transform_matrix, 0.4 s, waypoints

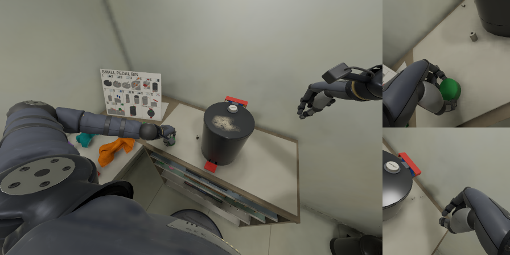R 531 -171 350, -1 0 -100, 96 29 -1, 0, tips 15 38 125, 16 56 125, 7 44 74, -10 40 66, -22 39 59. L 439 303 27, 0 0 -100, -100 5 0, 29, tips 15 -16 124, 15 -77 125, 6 -44 72, -10 -40 64, -21 -39 58. Base. Camera 120 31 636, 58 26 -77, 41 -91 0
right matrix: -0.288 0.958 -0.007 0.531 0.958 0.288 0.001 -0.171 0.003 -0.006 -1.000 0.350; gripper: 0.000; thumb: 0.015 0.038 0.125; index: 0.016 0.056 0.125; middle: 0.007 0.044 0.074; ring: -0.010 0.040 0.066; little: -0.022 0.039 0.059
left matrix: -0.051 -0.999 0.000 0.439 -0.999 0.051 -0.002 0.303 0.002 0.000 -1.000 0.027; gripper: 0.029; thumb: 0.015 -0.016 0.124; index: 0.015 -0.077 0.125; middle: 0.006 -0.044 0.072; ring: -0.010 -0.040 0.064; little: -0.021 -0.039 0.058
base: 0.000 0.000 0.000

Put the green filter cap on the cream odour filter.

right matrix: -0.288 0.958 -0.007 0.531 0.958 0.288 0.001 -0.172 0.003 -0.006 -1.000 0.350; thumb: 0.015 0.038 0.124; index: 0.017 0.056 0.126; middle: 0.007 0.044 0.073; little: -0.021 0.039 0.059
left matrix: -0.051 -0.999 0.000 0.439 -0.999 0.051 -0.002 0.303 0.002 0.000 -1.000 0.035; gripper: 0.014; thumb: 0.016 -0.034 0.121; index: 0.017 -0.059 0.122; middle: 0.006 -0.044 0.067; ring: -0.010 -0.040 0.059; little: -0.020 -0.039 0.055
base: 0.000 0.000 0.001
